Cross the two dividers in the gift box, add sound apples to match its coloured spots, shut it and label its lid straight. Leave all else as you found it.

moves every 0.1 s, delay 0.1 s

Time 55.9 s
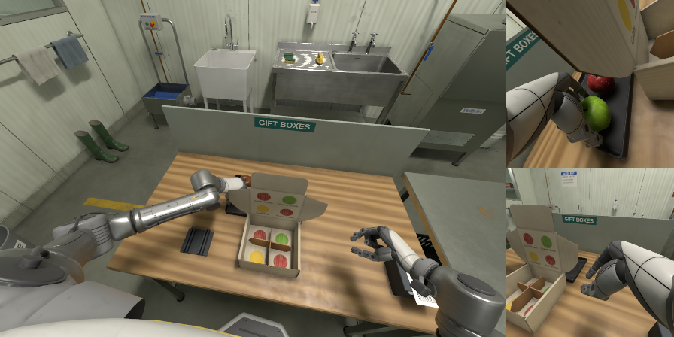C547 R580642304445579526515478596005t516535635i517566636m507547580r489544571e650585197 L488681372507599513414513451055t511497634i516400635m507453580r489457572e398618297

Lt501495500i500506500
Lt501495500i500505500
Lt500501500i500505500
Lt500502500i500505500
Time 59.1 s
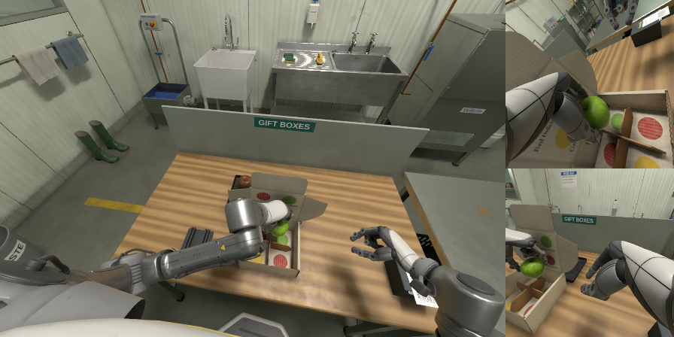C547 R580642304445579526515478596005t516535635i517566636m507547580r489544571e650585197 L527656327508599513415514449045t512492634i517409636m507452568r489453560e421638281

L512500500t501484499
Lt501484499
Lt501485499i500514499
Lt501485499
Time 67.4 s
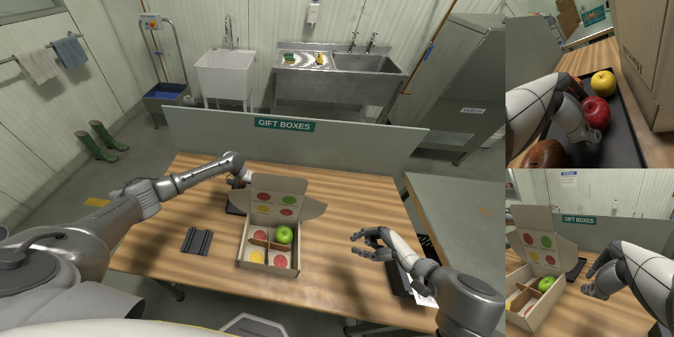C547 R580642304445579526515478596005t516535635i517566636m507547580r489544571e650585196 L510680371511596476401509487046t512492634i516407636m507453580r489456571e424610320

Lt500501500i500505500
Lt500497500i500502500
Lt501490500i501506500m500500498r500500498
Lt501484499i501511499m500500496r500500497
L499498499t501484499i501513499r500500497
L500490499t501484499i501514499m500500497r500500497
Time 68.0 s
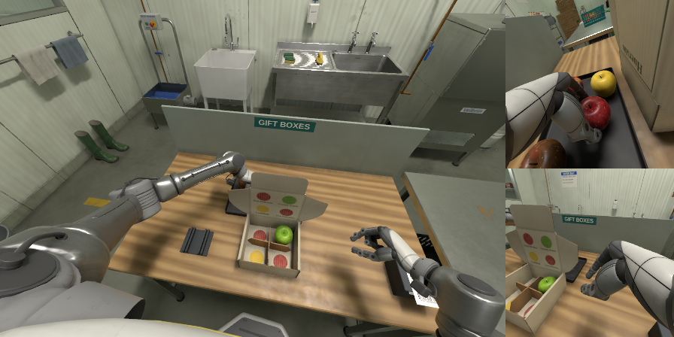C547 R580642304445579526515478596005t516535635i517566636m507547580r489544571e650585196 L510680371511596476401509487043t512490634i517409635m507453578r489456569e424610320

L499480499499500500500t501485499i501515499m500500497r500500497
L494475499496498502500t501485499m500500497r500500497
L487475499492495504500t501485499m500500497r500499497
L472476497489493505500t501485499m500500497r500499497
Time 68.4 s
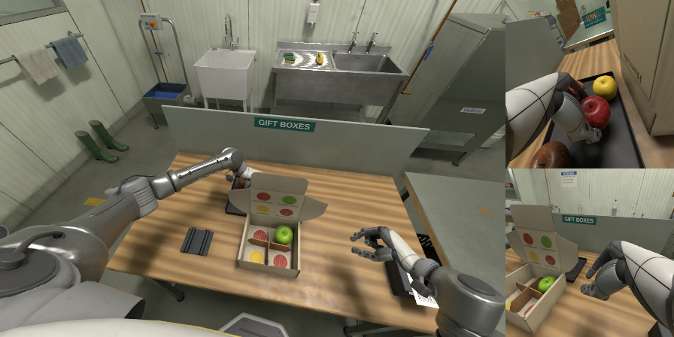C547 R580642304445579526515478596005t516535635i517566636m507547580r489544571e650585196 L510674371511596474401507486043t512490634i517409635m507453574r489456566e421608321

L458476494487491505500t501485499m500500497r500499497
L448478491488491505500t501485499m500500497r500499497
L445480487489492504500t501485499m500499497
L445482483490492504500t501485499r500499498e457482486
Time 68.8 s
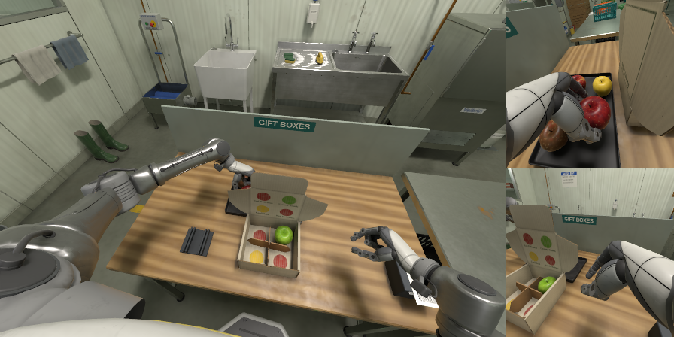C547 R580642304445579526515478596005t516535635i517566636m507547580r489544571e650585196 L492664367508591458404496473043t512490634i517409635m507453570r489455561e404601318

L447484479491491504500t501485499m500499498r500499499
L451484472492489504500t501485499m500499499
L457485464493488503500t501485499
L469486455495487503500t501485499i500515499
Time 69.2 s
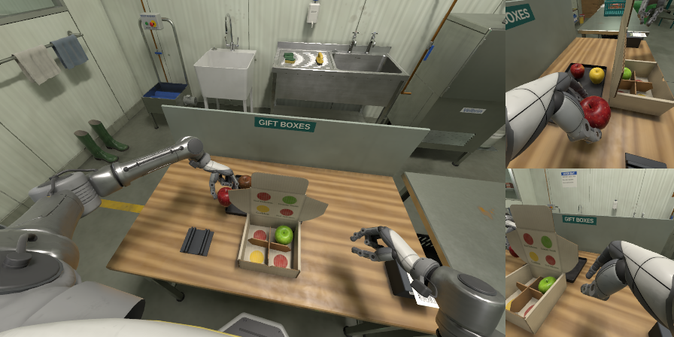C547 R580642304445579526514478596005t516535635i517566636m507547580r489544571e650585196 L471657357510586449409487460044t512490634i517409635m507452568r489454560e384593307

L483488448497487503500t501485499
L502491445500488503500t501485499
L518494446503490502500t501485499
L532496452505492500500t501485499
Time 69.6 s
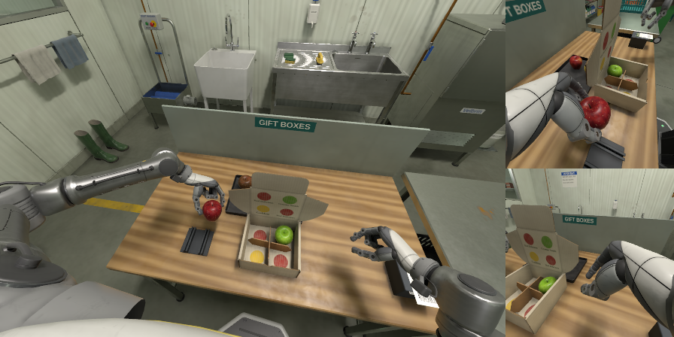C547 R580642304445579526514478596005t516535635i517566636m507547580r489544571e651585197 L466653340515585449418482446044t512490634i516409635m507451568r489454560e373588296

L542498459506494499500t501485499
L549500467507497499500t501485499
L552502473509499498500t501485499
L554502478510500498500t500485499
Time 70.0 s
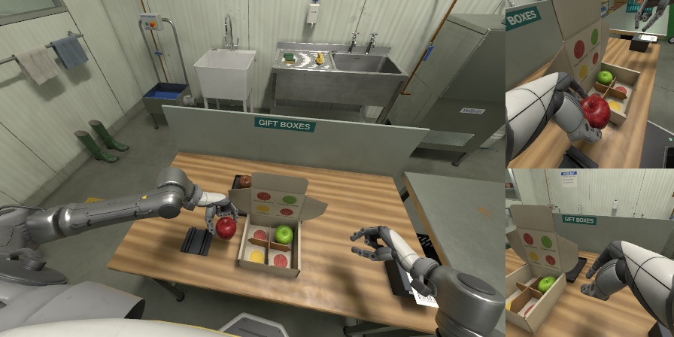C547 R580642304445579526515478596005t516535635i517566636m507547580r489544571e650585197 L485653322519590460423488438044t512490634i516409635m507451568r489454560e378604288

L555502481510500498500t500485499
L556503483510501498500t500485499
L555504485510502498500t500485499
L553504487509502499500t500485499
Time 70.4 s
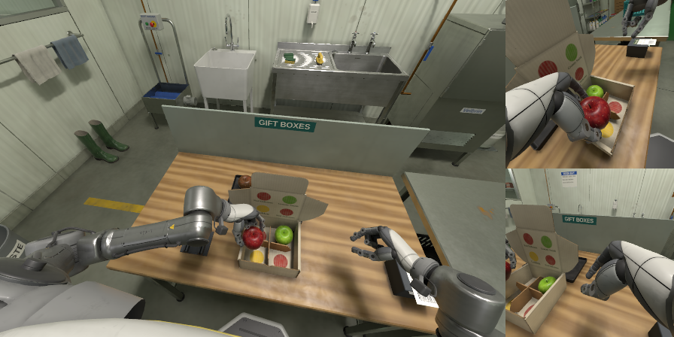C547 R580642304445579526515478596005t516535635i517566636m507547580r489544571e650585197 L509655314521594473422499437044t512490634i516409635m507451568r489454560e397624287

L548503488509502499500t500485499
L538503490507502499500t500485499
L526502493505501498500t500485499
L513500496t500485499
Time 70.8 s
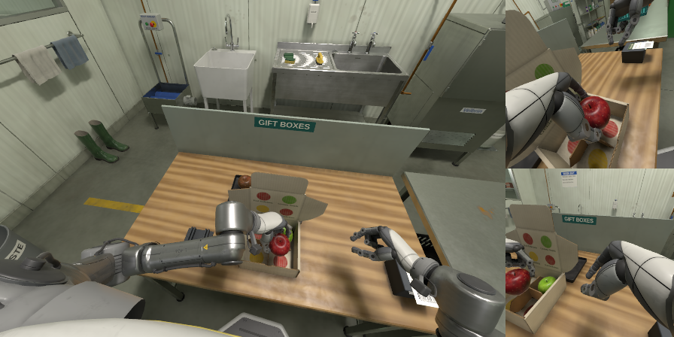C547 R580642304445579526515478596005t516535635i517566636m507547580r489544571e650585197 L527656311521596483420506440044t512490634i516409635m507451568r489454560e413633286

L503499498501500499500t499485499i502515500
Lt499485499
Lt499485499
Lt499485499i501515499
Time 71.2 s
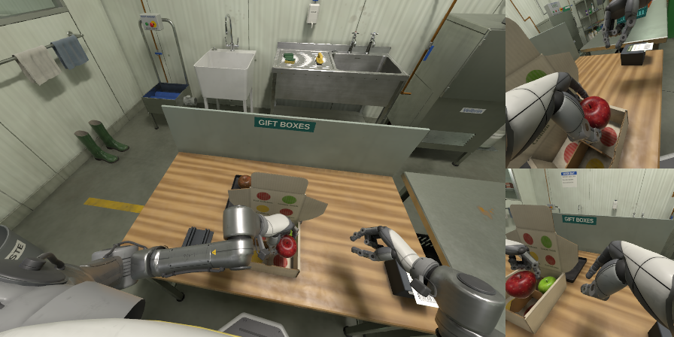C547 R580642304445579526515478596005t516535635i517566636m507547580r489544571e650585197 L529657310522596484420508440044t512490634i517409636m507451568r489454560e415634285

Lt499485499
L499504499t499485499
L499514497t499485499
L499524496501500500500t499485499
L498530495t499485499
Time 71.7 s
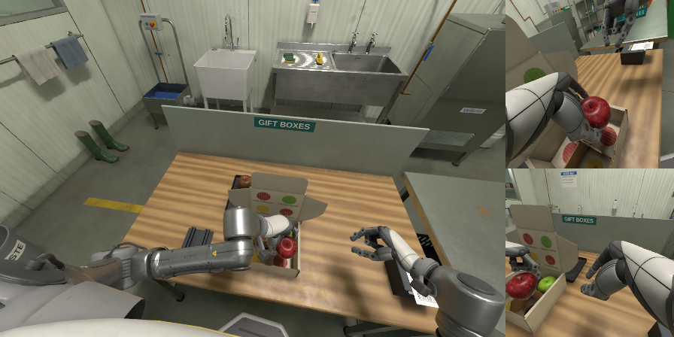C547 R580642304445579526515478596005t516535635i517566636m507547580r489544571e650585197 L529661310522596484420508440044t512490634i517409636m507451568r489454560e414635282

L498531496t500485499
L499530498t500485499
L499525499t500485499
L499519499t500485499
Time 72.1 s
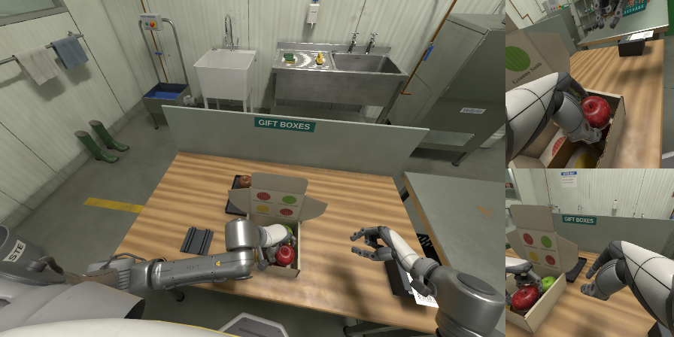C547 R580642304445579526515478596005t516535635i517566636m507547580r489544571e650585197 L529672309522596485420508440044t512490634i517409636m507451568r489454560e414637278

L499514500t500485499
L499512500t500485499
L498509499t500485499
Lt500485499
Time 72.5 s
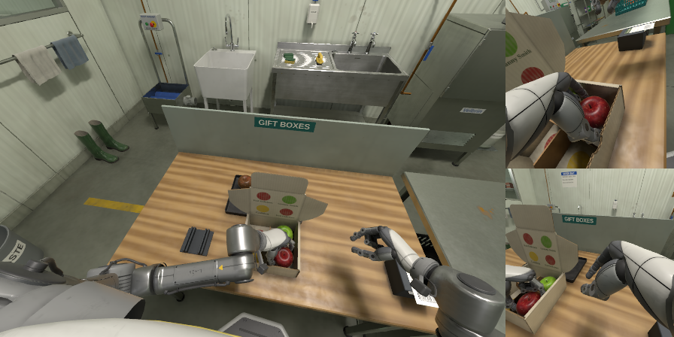C547 R580642304445579526515478596005t516535635i517566636m507547580r489544571e650585197 L529680309522596485420508440044t512490634i517409636m507451568r489454560e414638275

Lt500485499
L499500499t500485499
Lt500485499
R498499504501498499500t500498500i500502500 Lt500491500i501508500
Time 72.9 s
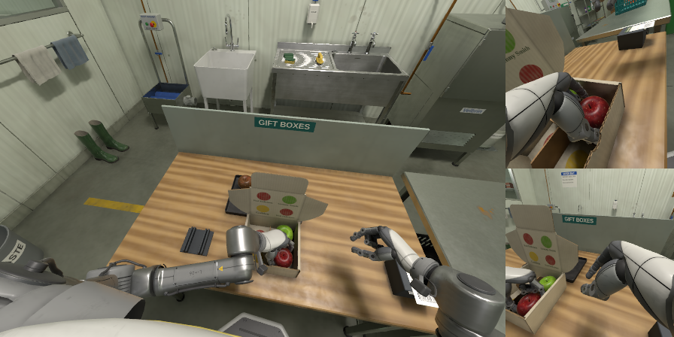C547 R580642305445579526515478596005t516535635i517566636m507547580r489544571e650585197 L529681309522596485420509440044t512490634i517409636m507451568r489454560e414638275

R498499514502496497500t499495500i499506500 Lt500499500i500501500
R496500527503492495500t499492500i500509500 Lt500501500i500499500
R494501538504489493500t498490499i499511500 L499499500
R491501547504486491500t498489499i499511500 L499495500t500501500i500499500
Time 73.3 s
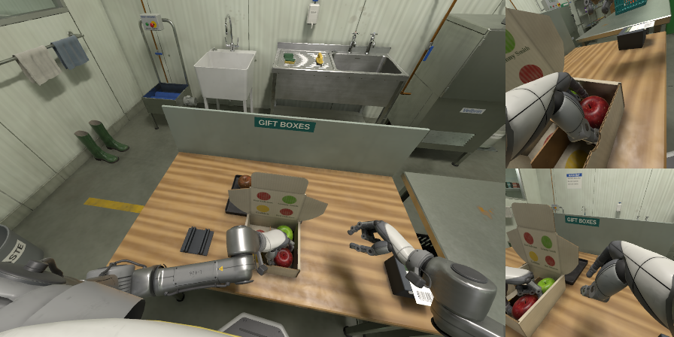C547 R579643313447581525505474597015t515529635i517573636m507547580r489544571e652585210 L529681309522596485420509440046t512491634i517407636m507451568r489454560e414638275

R488501552504485489500t498489500i499511500 L499486499t500501500
R486501554504485489500t498489500i500511500 L499478499t499503500i500497500
R484501554504485489500t498489500i500511500 L499475499i500497500m500500501
R482501553504485489500t498489500i500511500 L495474500500499499500i500497500m500501506r500502505
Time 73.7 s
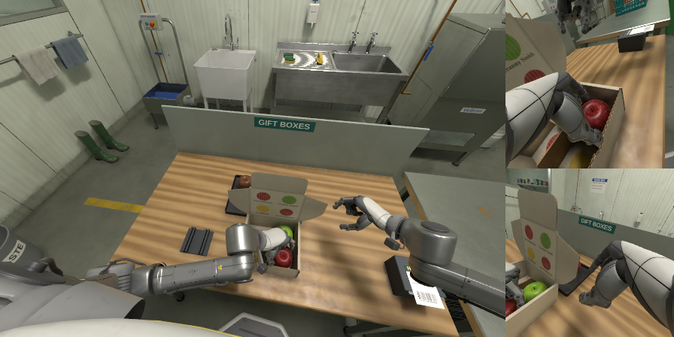C547 R574645334454587519481470593036t513515634i516587636m507547580r489544571e652581239 L529675308522596485420509440049t511494634i517405636m507451568r489454560e414637276

R481502553504485488500t498489500i500511500 L488475502500497498500m500502508r500503507
R480503553504485488500t498490500i500510500 L476478504500496497500t500501500m500502508r500502508
R478504552504485488500t499493499 L461482507500495496500i500499500m500500506r500501506
R476506549503485488500 L449484510500493495500r500500504e451479485
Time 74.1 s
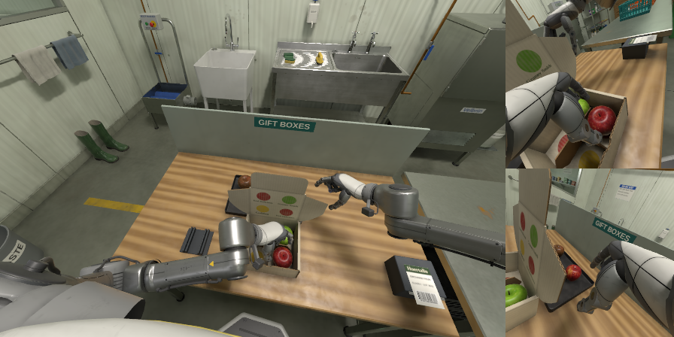C547 R567647356465593515456470585056t510501634i516601636m507547580r489544571e643573268 L523665310526596486423511437051t511495634i517403636m507454577r489456568e405634274

R474507546503485488500 L445486511499491494500m500499503e449475481
R472510542504485488500 L445486512498489493500r500500501
R469515535504486487500e453499549 L446486512498487493500m500500501
R465519525503486487500 L446485511497485493500
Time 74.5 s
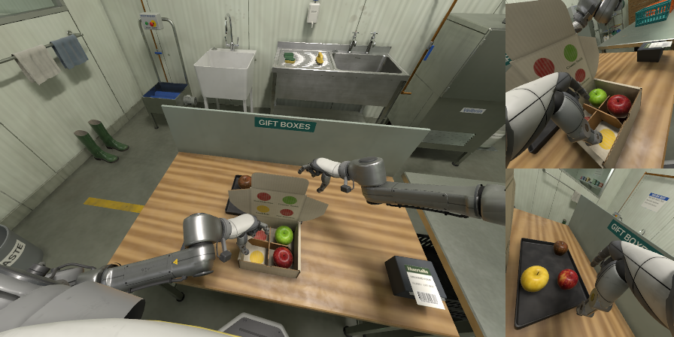C547 R557652375478597513434476571059t510499634i516602636m507547580r489544571e626568290 L501659315536593488434516426052t511495634i517402636m507453580r489456571e385623263

R463523514502487488500 L447483510496484492500
R465523505502490491500 L447482510496484492500
R473519499502493493500 L448480509496484493500
R483512497501496496500 L450480508496485495500
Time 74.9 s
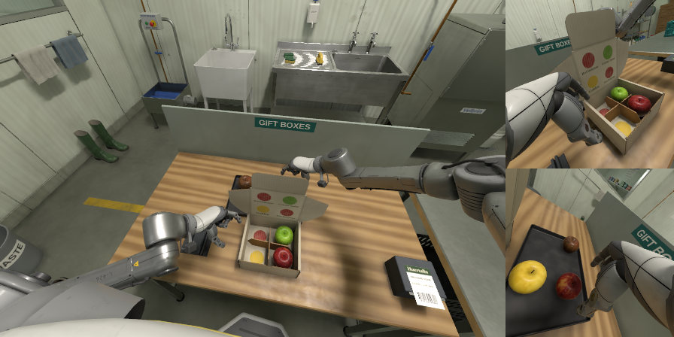C547 R544662381491599513420485558059t510499634i516602636m507547580r489544571e611571301 L480652320548587493454518413052t511495634i517402636m507453580r489457571e371611248

R493504497501498498500 L454480508496487496500
R499500498 L461483507497490496500
L471487505498492497500
L481491503499494498500
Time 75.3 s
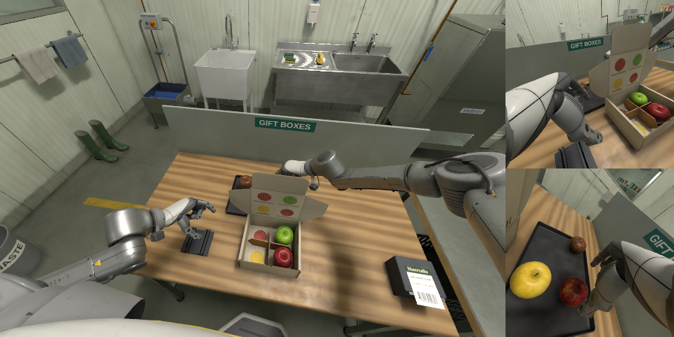C547 R541664380494599514418487555059t510499634i516602636m507547580r489544571e609571303 L462644324555584497470515406052t511495634i517402636m507453580r489457571e363598240

hold
L498499499
hold
L501499499
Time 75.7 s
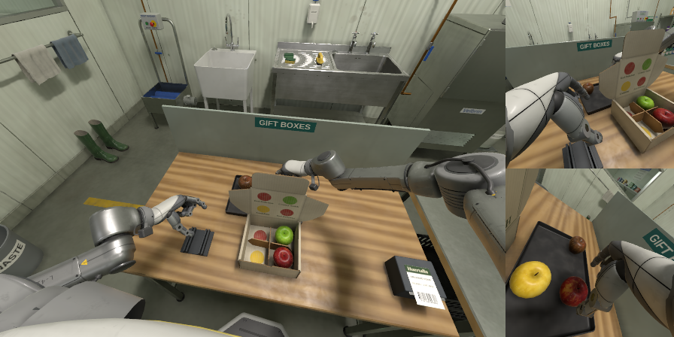C547 R540664380493599514418487555059t510499634i516602636m507547580r489544571e609571303 L458642324556583498474515405052t511495634i517402636m507453580r489457571e362597238

L501499499
hold
R501499498 L501499498
R502499498
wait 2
L501499499
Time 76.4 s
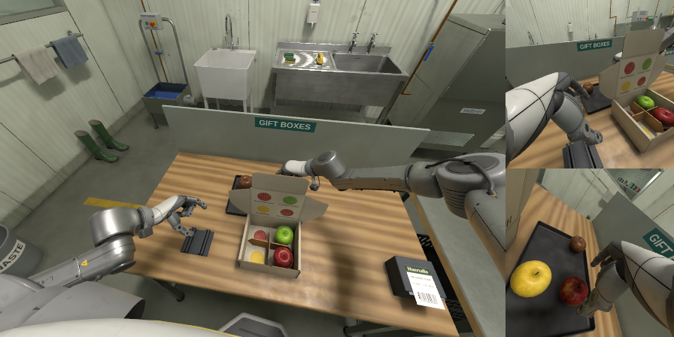C547 R541664380493599514418487555059t510499634i516602636m507547580r489544571e609571302 L458642324556583498474515405052t511495634i517402636m507453580r489457571e362597238

hold
R503500503500503500500
R507503507499507500500
R512506512499511500500
R515509516500514500500
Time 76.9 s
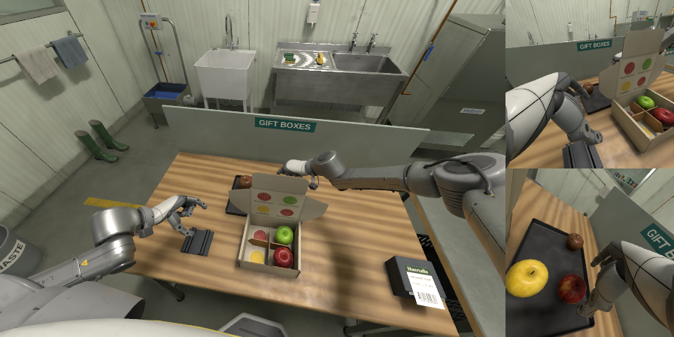C547 R543666383495599513423488562059t510499634i516602636m507547580r489544571e608572303 L459642324556583498474515405052t511495634i517402636m507453580r489457571e362597238

R515511516501514500500
R511513513501513500500
R506519508501508500500
R502524504
